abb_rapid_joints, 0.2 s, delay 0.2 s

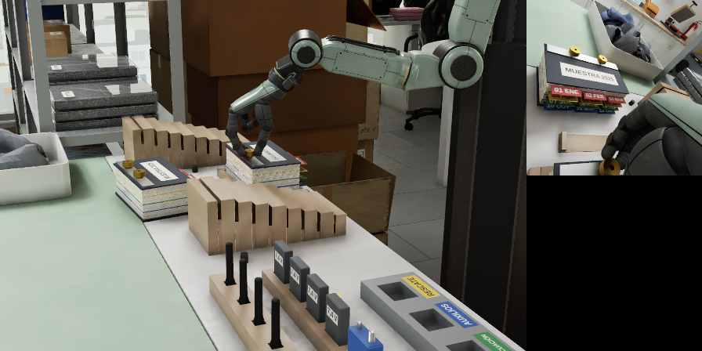R joints 58 6 97 -12 -68 20, 351 -475 110, 0 0 -100, 23 -97 0, 16, tips 19 39 148, 31 74 150, 8 74 149, -13 51 67. Torso joints 785. Base. Camera 1785 358 583, -83 -46 -31, -48 87 -1
MoveAbsJ [58.1,6.5,96.6,-11.9,-68.1,19.7], vmax, fine, tool0;
g_MoveTo 16.2;
Set_thumb [19.0,38.9,148.3];
Set_index [31.1,74.4,149.8];
Set_middle [8.3,74.1,149.3];
Set_ring [-13.3,51.4,67.5];
Set_torso [785.1];
Set_base [0.0,0.0,0.0];

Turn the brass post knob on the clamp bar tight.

MoveAbsJ [50.8,11.1,90.8,-29.9,-80.5,54.9], vmax, fine, tool0;
g_MoveTo 1.3;
Set_thumb [22.0,55.2,143.5];
Set_index [29.5,65.1,146.9];
Set_middle [8.1,68.8,147.2];
Set_ring [-13.3,51.3,67.4];
Set_base [0.2,0.0,0.0];
